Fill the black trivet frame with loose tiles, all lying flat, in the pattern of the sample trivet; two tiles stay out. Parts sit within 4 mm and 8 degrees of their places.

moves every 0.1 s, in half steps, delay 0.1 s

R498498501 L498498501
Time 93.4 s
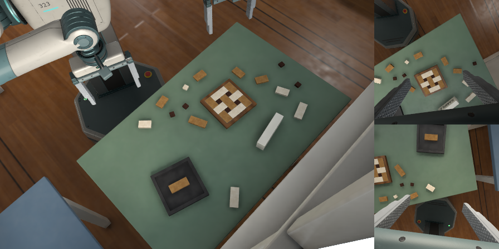C565 R429694368500600500408500461128e347640348 L515698430500600500592500539128e529654510

B504502504
B514508513
B528517524
B539524534
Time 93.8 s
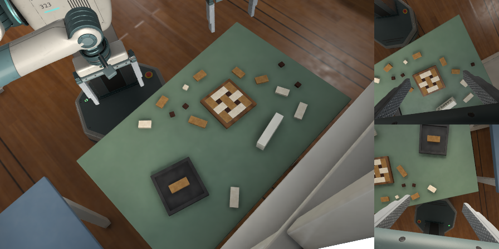C565 R434693367500600500409500459128e351640346 L518697432500600500591499541128e530654511

B546528539
B546528540
B541525536
B531519528
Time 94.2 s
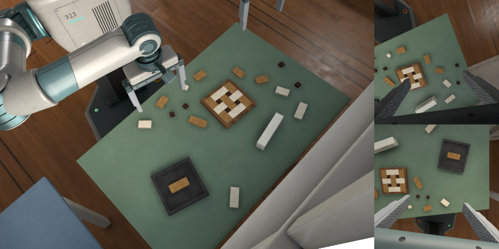C565 R466695362499600501414499449128e383641334 L543698436499600501586500551128e543654517

B517510516
hold
hold
hold
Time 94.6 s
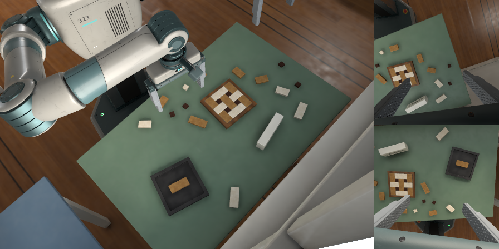C565 R476694363499600500416499446128e399640329 L550698439500600500584500554128e549654521

hold
hold
hold
hold
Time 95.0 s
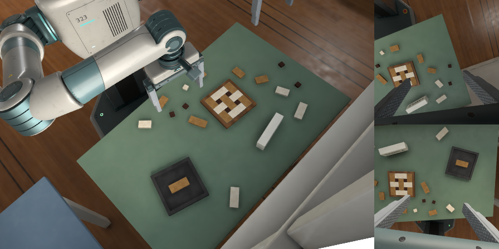C565 R476694363499600500416500446128e399640329 L550698439500600501584500554128e549654521

hold
hold
hold
hold
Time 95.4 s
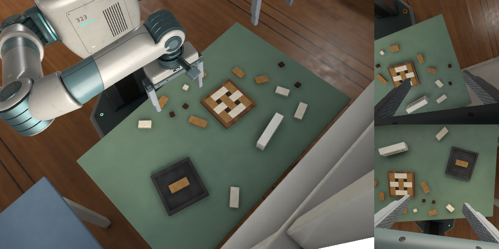C565 R475694363500600500416500446128e399640329 L550698439500600500584500554128e549654521

R497518511500498500460 L504520499500500500460
R494540521500494500460 L513544500498500499460e510540501
R493572538500492500460 L525580501498498499460e513562504
R494596548500488500460 L535606500498498499460e513570506
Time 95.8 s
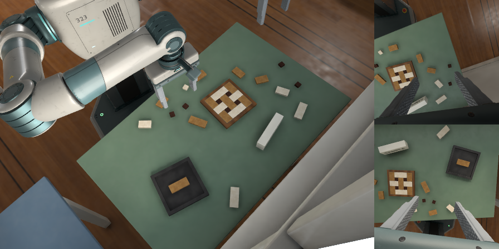C565 R475698364500600500417500444084e399642329 L551702439500600500584500554088e549655521

R493612557500488500464 L541622502500498500460e510568509
R493618558501486498500 L542628500501498498482e508562509
R490618560501486498500 L540630499501498498500
R490618562501484498500 L542630500
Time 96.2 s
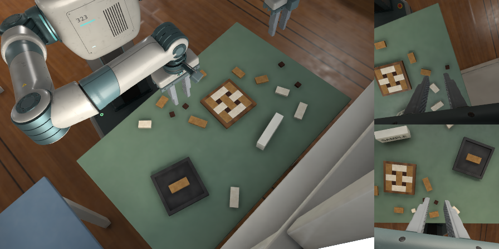C565 R475716373500600500421500439035e403650327 L558721439499600501583500555035e551667522

R490618562500486500500 L542630500499498498500
R492618562500486500500 L544630501e505540497
R492618560500486500500 L542630500498498499500
R492618560501486498500 L542628500
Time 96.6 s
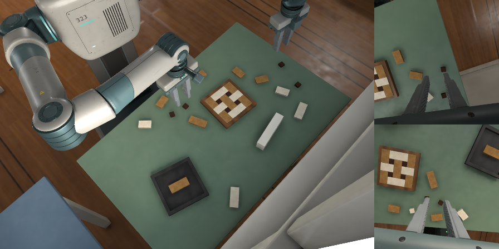C565 R474735383500600499426499433035e409660328 L565743439500600501583500556035e552673522

R492618560502486499500e541574516 L535616500498498499500
R491616558502486501500e542572521 L529598500499498498500e510520482
R493606550500488500500 L518572501
R494592540500490500500 L508548500
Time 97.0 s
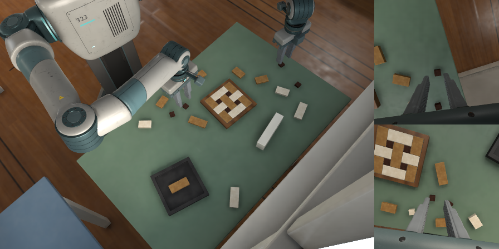C565 R473755392500600500432500427035e415672330 L571762438499600501582500557035e553677520

R494566525 L502524501
R496546513
R496524505 L496500499
hold
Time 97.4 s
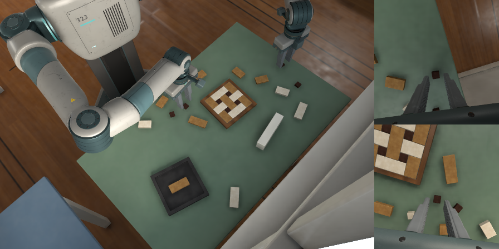C565 R473766396499600500434499425035e419680333 L572767439500600500582500557035e553679519

hold
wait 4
R496496501 L496494501
hold
hold
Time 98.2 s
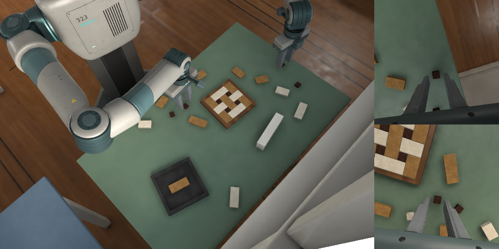C565 R473767396500600500434500425035e419682333 L572767438500600500582500557035e553679519

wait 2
R496508499
R496520499
R496524499
R498522499
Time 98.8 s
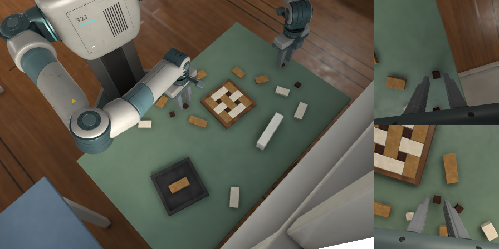C565 R472768396499600500434500425035e419683333 L571766439500600500582500557035e553679520

hold
hold
hold
hold
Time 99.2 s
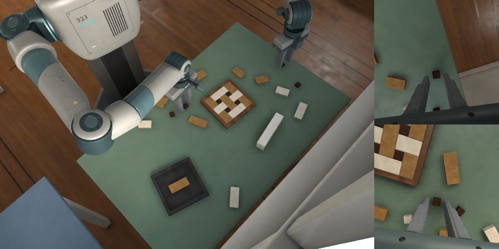C565 R472771396500600500434500425035e419684333 L571766438500600500582500557035e553679520

R498498501501500498478
hold
hold
hold
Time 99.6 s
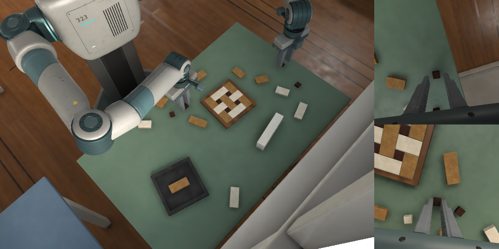C565 R472771396500600500434500425018e419684332 L571766438500600500582500557035e553679520

R498496499
R498484499
R497468495500502500500
R497450476500504500500
R497442449500508500500
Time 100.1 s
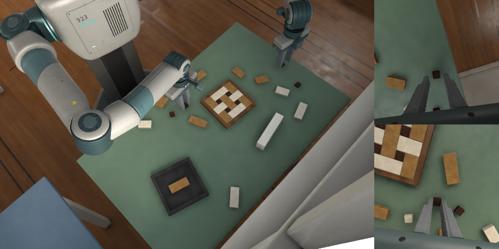C565 R472769396500600500434500425018e419683332 L571766438500600500582500557035e553679520

R495448413500514500500
R495462386500518500500
R493478369500520500500
R496488361500522500500
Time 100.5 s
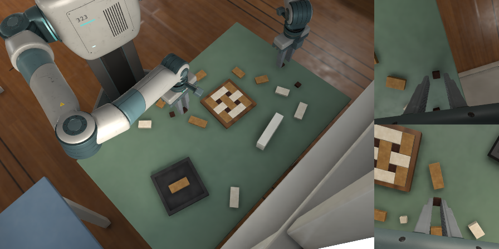C565 R472760382500600500428500430018e408678325 L571766438500600500582500557035e553679520

R494494360498522499500
R494496360498522499500e438496469
R494498360498522499500e442498472
R496498359498522499500e447500476 Le502502494
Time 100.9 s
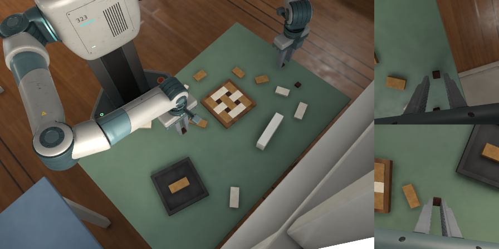C565 R472760362500600501421500438018e399677320 L571766438500600500582500557035e553679520

R494502358500522500500e452506479
R493506362498522499500
R494512379498518499500
R496520403498516499500
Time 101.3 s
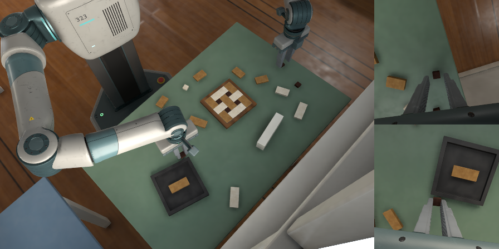C565 R471760339500600501414500448018e390678316 L571766438500600500582500557035e553678520

R496526436
R497524468
R497516489
R499508498
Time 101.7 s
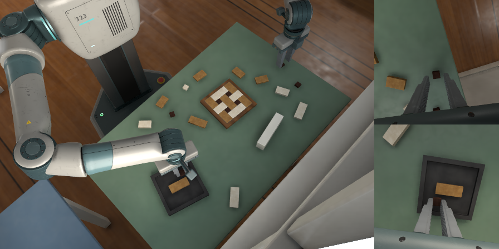C565 R471764327500600501411500454018e388680315 L571766438500600500582500557035e553678520

hold
hold
hold
hold
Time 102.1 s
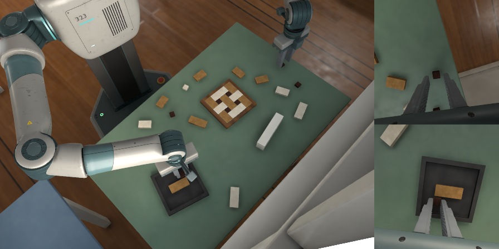C565 R471765326500600500411500455018e388681315 L571766438500600500582500557035e553678520

R496500501
R495502503
R495504503
R496506501
R496506499
R499504498
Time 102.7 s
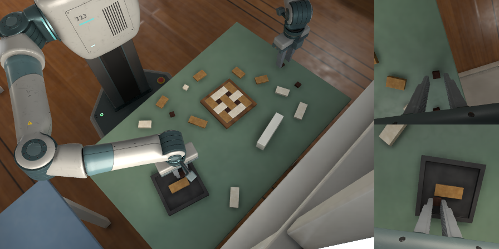C565 R471766326500600500411500455018e388682315 L571766438500600500582500557035e553678520

R499504498
R498506499
R498508501
R498510501
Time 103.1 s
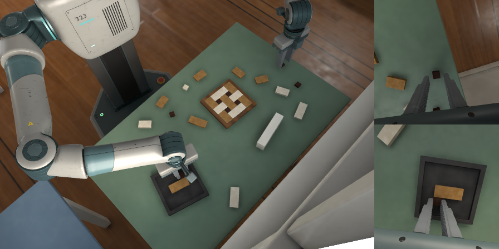C565 R471767326500600500411500455018e388683315 L571766438500600500582500557035e553678520

R498508501
hold
hold
hold
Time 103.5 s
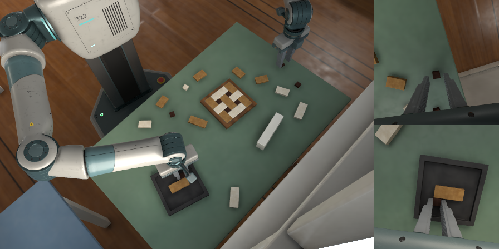C565 R471769326500600500411500455018e388683315 L571766438500600500582500557035e553678520

R498498501500500500516
hold
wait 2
R498496499
R498484499
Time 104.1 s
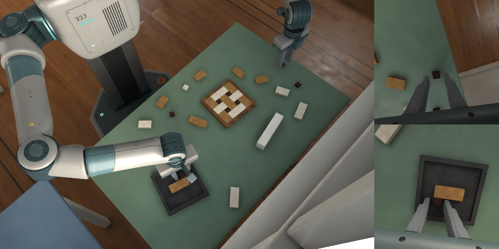C565 R471769326500600500411500455034e388683315 L571766438500600500582500557035e553678520

R498470506
R492460533500502500500
R486460569500504500500
R479468604500506500500
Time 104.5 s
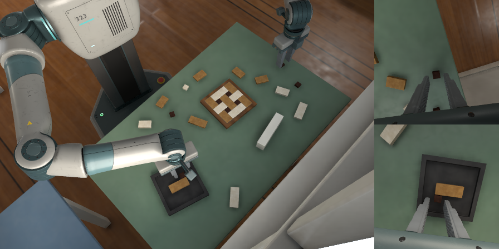C565 R470765328500600500411500455034e388681315 L571766438500600500582500557035e553678520

R477478627500508500500
R475488639500510500500
R473496644500510500500
R471498644502510501500e543496517
